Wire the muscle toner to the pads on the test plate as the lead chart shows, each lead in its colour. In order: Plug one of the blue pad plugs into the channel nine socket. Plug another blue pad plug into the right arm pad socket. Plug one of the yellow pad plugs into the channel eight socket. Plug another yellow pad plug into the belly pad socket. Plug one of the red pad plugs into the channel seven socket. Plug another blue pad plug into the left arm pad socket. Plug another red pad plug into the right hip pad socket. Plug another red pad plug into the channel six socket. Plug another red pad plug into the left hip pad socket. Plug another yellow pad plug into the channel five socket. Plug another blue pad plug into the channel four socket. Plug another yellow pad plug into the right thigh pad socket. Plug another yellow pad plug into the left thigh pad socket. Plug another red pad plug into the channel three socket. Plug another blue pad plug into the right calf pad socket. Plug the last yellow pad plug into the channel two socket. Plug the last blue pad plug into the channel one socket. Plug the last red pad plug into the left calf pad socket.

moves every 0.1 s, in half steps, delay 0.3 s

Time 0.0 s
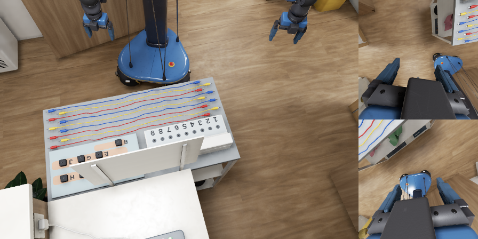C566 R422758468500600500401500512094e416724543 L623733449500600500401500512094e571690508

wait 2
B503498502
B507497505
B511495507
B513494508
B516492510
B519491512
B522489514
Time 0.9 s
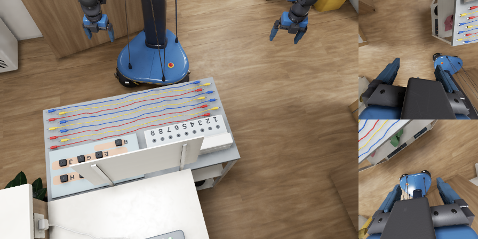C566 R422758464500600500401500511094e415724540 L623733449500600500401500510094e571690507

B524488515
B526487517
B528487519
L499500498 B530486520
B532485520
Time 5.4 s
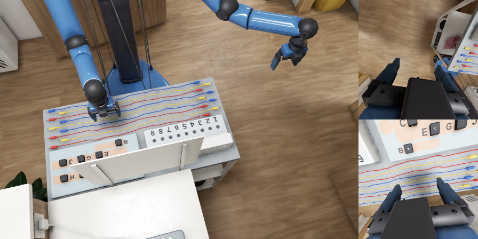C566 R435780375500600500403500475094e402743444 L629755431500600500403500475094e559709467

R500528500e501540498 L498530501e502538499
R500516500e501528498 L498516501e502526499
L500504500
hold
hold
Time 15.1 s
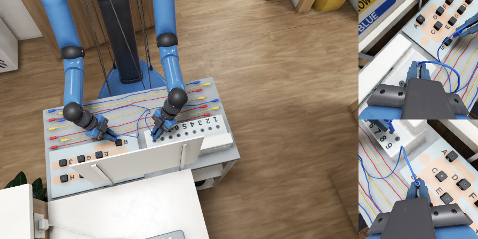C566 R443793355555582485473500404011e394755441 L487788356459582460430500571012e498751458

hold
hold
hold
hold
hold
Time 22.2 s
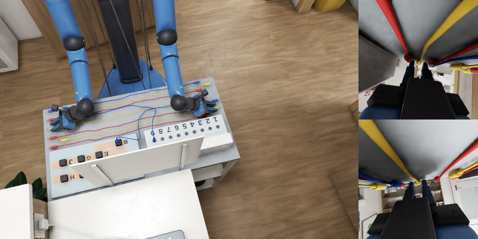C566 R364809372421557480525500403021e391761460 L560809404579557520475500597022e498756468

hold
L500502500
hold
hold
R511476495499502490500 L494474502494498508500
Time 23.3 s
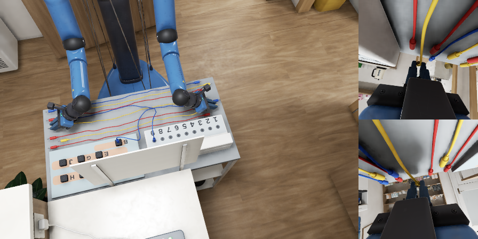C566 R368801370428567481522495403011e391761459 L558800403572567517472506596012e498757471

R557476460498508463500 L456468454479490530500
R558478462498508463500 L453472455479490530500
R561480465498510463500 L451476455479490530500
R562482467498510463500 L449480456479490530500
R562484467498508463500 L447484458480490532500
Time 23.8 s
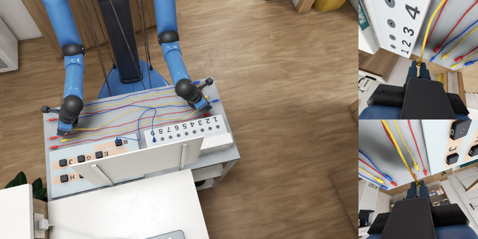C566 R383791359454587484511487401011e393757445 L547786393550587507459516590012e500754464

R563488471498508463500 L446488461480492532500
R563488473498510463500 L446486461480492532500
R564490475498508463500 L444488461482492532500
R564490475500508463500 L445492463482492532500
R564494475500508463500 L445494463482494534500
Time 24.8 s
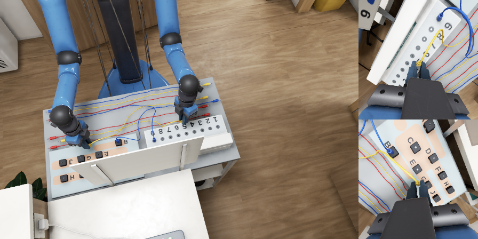C566 R417785343516598485485488402011e395748427 L519779371495597478437514576012e503750457

R557520481501506467500 L447520471486498531500
R548528485501504475500 L456528475488498526500
R531528492500504485500 L471528483493500514500
R518524497 L484526494
R506518500 L492518500
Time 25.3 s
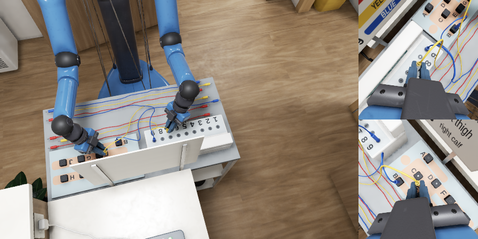C566 R436788336550585485475498403011e395746424 L501782361464586462430503572012e503750458

R502510499 L498512501
hold
hold
hold
hold
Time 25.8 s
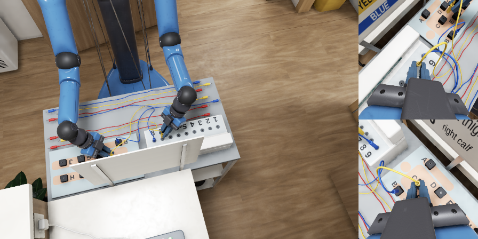C566 R441793335555582484473500404011e395745423 L497787358459582460430500572012e502751459

R499500502
hold
hold
hold
hold
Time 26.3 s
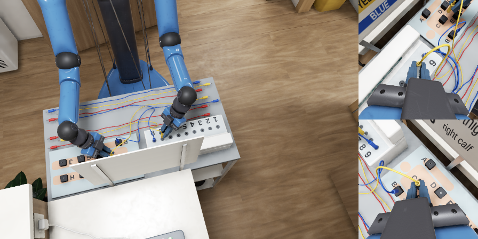C566 R441793335555582484473500404011e395746423 L497788358459582460430500572012e502751459

hold
hold
hold
hold
hold
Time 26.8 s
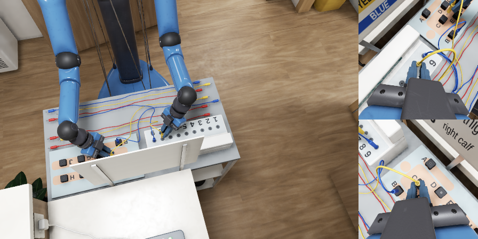C566 R441794335555582484473500404011e395746423 L497788358459582460430500572012e502751459

R500500500 L500502500
R500508500 L500508500499500502500
R501516498499500498500 L500516500
R501516498 L501516502
R500512500 L498512501
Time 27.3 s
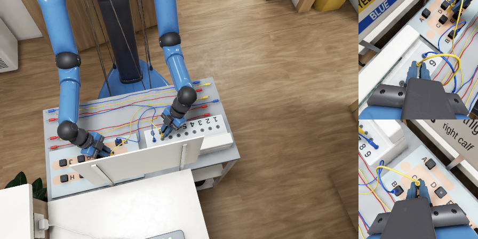C566 R441794335555582484473500404011e395746423 L497788358459582460430500572012e502751459

R499514502 L498514501
R499518502 L501518502
R499522502502500501500 L501522502
R499528502 L499528504504500499500
R499530502503498503500 L499530504506500498500
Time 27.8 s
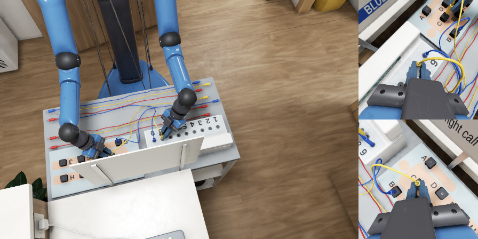C566 R441797335556581484473500404011e395745423 L497792358458581459430500572012e502751459

R499532504503498505500 L499532504508500498500
R499530504504500507500 L499530504
hold
hold
hold
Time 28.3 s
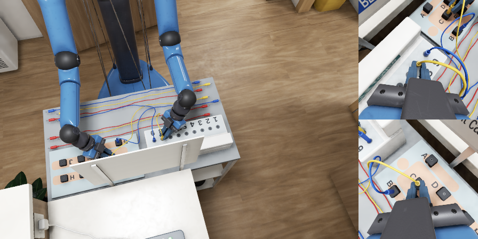C566 R441801335556581484474500404011e395744422 L497795358459581458430501571012e502751460

R499514502502500501500 L499514502504500499500
R499504502500500500510 L498504501502500499510
R499502502 L498502501500500500500
hold
hold
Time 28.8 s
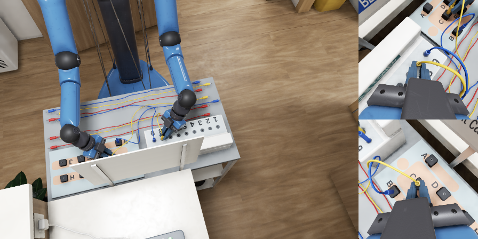C566 R441801335556581484473499404011e395745422 L497795358458581458430501571012e502752460

R498494501 L503494503
R483474505498500501500 L514474513
R466452511 L523454525499500496500
R454444521496498509500 L526452528502504485500
R450448528495492520500 L524460527510508475500
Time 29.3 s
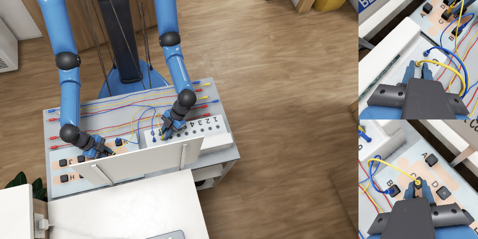C566 R441801335556582484473499404021e395746423 L497795359458581458430501571022e502752461

R449458532495488528500 L524464527513510470500
R450470536496488532500 L528470528513510470500
R449480541497488534500 L529478530514510469500
R448484545497486534500 L530482533514510469500
R448490547499486533500 L530486535514510469500
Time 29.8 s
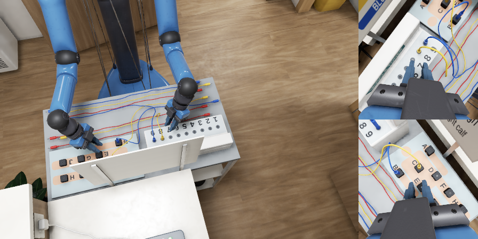C566 R427787342543589483480491403021e392750429 L504783367473590465435510575022e502752462

R449492549499488533500 L529492538514510469500
R449496549497488534500 L529496538514510469500
R451498548497488536500 L531500537516510469500
R451500548499490535500 L531502537516510469500
R449502551499490535500 L531506537514510469500
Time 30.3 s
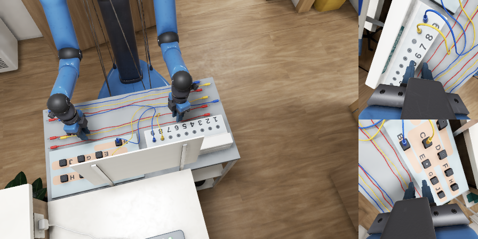C566 R413783355515597483495484401021e392754437 L513779376498598479446517583022e500752461

R449502551499490535500 L530508535514510469500
R449504551499490535500 L528510536516508469500
R449506551499492535500 L528512536517508471500
R449508551499492535500 L528514536517508471500
R449508551502492537500 L528518536517506471500
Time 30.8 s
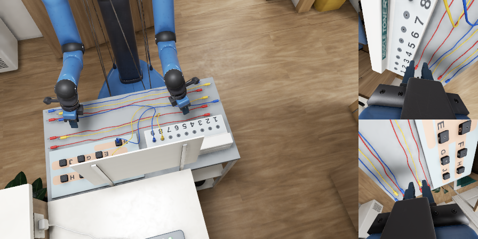C566 R399783368484597481511483402021e392758449 L521781386525596492459518590022e497754464

R450510553502494537500 L528520536519506470500
R450514553501496535500 L526524534519506470500
R450520553501498535500 L525528531517504471500
R449524551501498535500 L522534529517504471500
R451530550501498535500 L519538526519504470500
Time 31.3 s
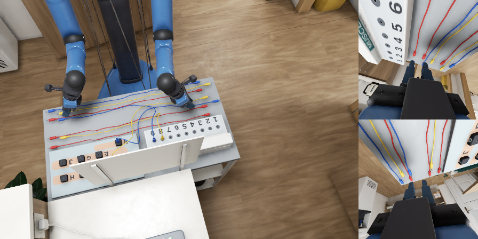C566 R385786383454586479523488403021e390762465 L529786396551586506470512595022e494756469

R456540545499500535500 L513542519519502470500
R465548538499502533500 L510542514516500473500
R478544525501502527500 L506536507513500478500
R489536511501502518500 L502526501508500485500
R497520503499502511500 L500514500504500493500
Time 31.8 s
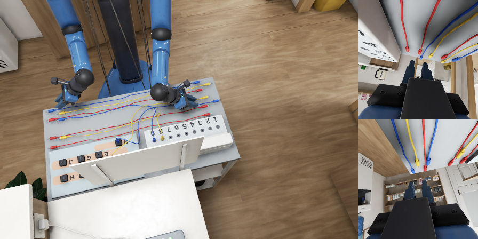C566 R371794396428566479526497403021e384762481 L534796403573566517475503597022e491758473

L500504500
hold
hold
hold
hold
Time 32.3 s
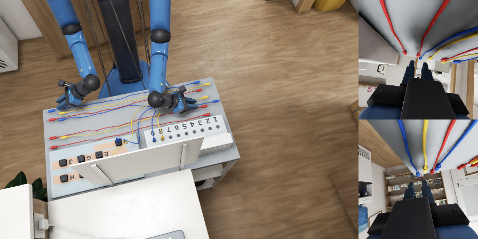C566 R369801398420557479525500403021e383762483 L535801404579557521475500597022e490757471

R484512494501500498500 L518510504
R466522490 L536520509
R458528489 L545526513
R458530491 L544528511
R467526492 L534526510
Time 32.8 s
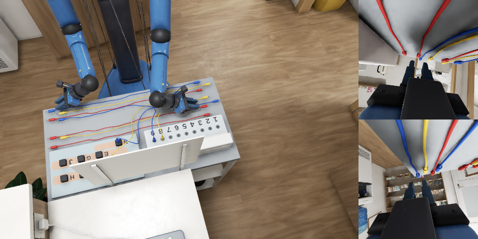C566 R367803398421558480525500403021e383762483 L538802404579557521475500597022e491757471

R478518494500500500479 L522518506500502500478
R489510497 L511510503
R496506499 L504506501
hold
hold
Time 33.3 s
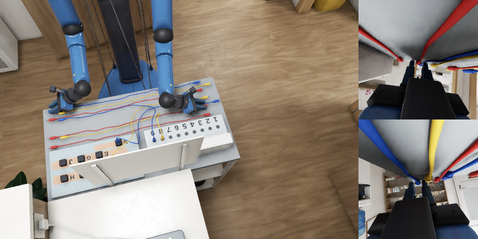C566 R358809395421558480524500403021e385762483 L547809407579557520475500597020e494758473

hold
hold
hold
hold
R512474492498500494500 L497486495496498507500
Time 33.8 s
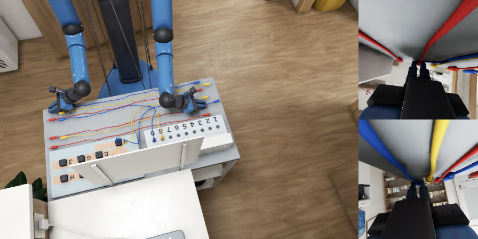C566 R357809395421558480525500403011e385762483 L547809407580557520475500597012e494758472

R528446480494502485500 L489466490492494515500
R540434464489504476500 L486452487487492520500
R549436450488506470500 L485450481486492525500
R554442438487506468500 L483452476484490527500
R555450434487508468500 L482456472484490525500
R557458433487508466500 L479460468484490525500
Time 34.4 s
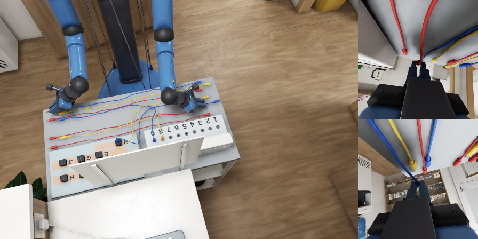C566 R364798389429567478522491403011e385762481 L545801404571568519471504596012e494758473

R561462434487508466500 L479464466484490527500
R561464436489510468500 L478468464484490527500
R564468437491510467500 L476472465484490527500
R566472437489510466500 L476474465483490527500
R566476439491512465500 L474476466483490527500
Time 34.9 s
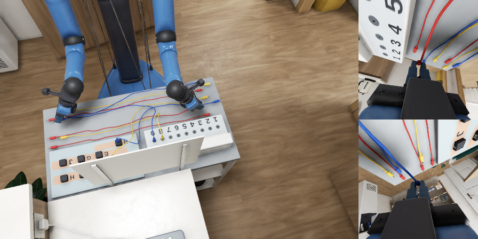C566 R380786371451583473509474404011e390762463 L539790396550586512461510591012e497755467

R567478443491512465500 L472480464483492527500
R568478444493512467500 L472480464484492527500
R571482448493512467500 L470482467484492527500
R571484450493514467500 L470486467483492527500
R571488450495514466500 L470488467483492527500
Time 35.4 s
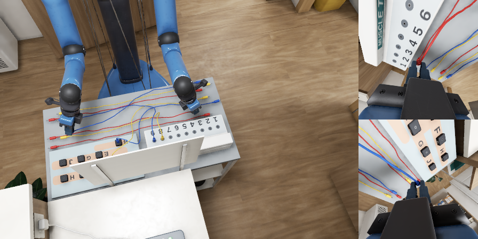C566 R397779356474592470491467406011e394757445 L533784387528596502451512586012e500752460

R572490452495514466500 L468488467483492527500
R572492452497514466500 L466490468484492527500
R572496454497514466500 L467492470484492527500
R573502456497514466500 L467496470483494527500
R571506456499514465500 L467500470483494527500
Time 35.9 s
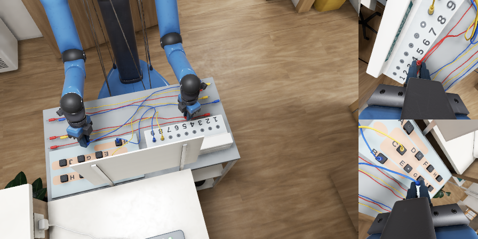C566 R419775340502594467465470411011e398750432 L523780377500599486440511579012e503750457

R572512458499514465500 L465502470485494529500
R570520458501516467500 L465504470485494529500
R566532461501516467500 L467510470483494529500
R561542465502514468500 L469518471484496527500
R547554475501510475500 L475524478487498520500
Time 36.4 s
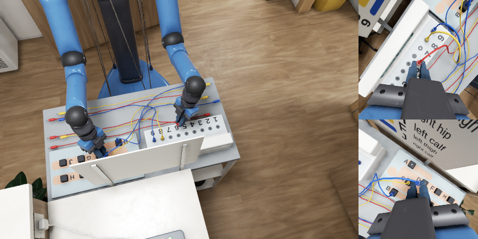C566 R437776328525590465447482417011e402745423 L515779369478594473434506574012e505749457

R531556483502508483500 L482526486492498515500
R514548492499504490500 L488522493496498507500
R503532497 L493518498
R501520502 L496512501
R501510502 L498506501
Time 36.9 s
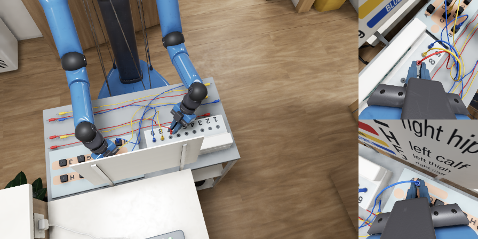C566 R453789320543582463435500424011e404740418 L507785361459582461430500572012e506751459

L500502500
R498502501
hold
hold
hold
